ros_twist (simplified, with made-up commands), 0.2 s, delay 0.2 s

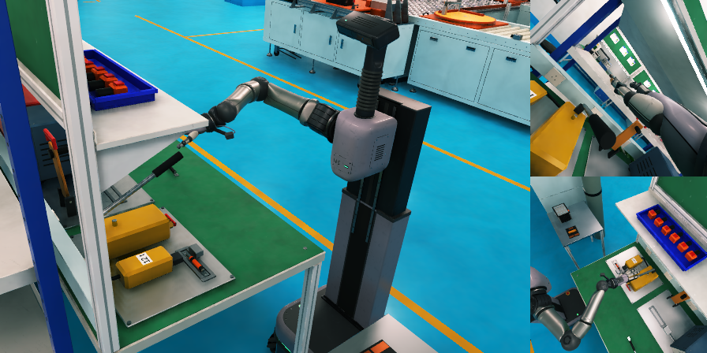R 589 -273 293, 50 -6 -86, 86 -10 50, 41, tips 58 74 73, 29 122 78, 5 132 82, -19 124 79. Camera 1219 910 956, -56 -67 -49, -79 61 7

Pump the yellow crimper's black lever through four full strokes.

twist: {linear: {x: -0.017, y: -0.005, z: -0.104}, angular: {x: 0.00, y: 0.00, z: 0.00}}
gripper: {position: 0.041}
thumb: {thumb_x: 0.000, thumb_y: 0.000, thumb_z: 0.000}
index: {index_x: 0.000, index_y: 0.000, index_z: 0.000}
middle: {middle_x: 0.000, middle_y: 0.000, middle_z: 0.000}
ring: {ring_x: 0.000, ring_y: 0.000, ring_z: 0.000}
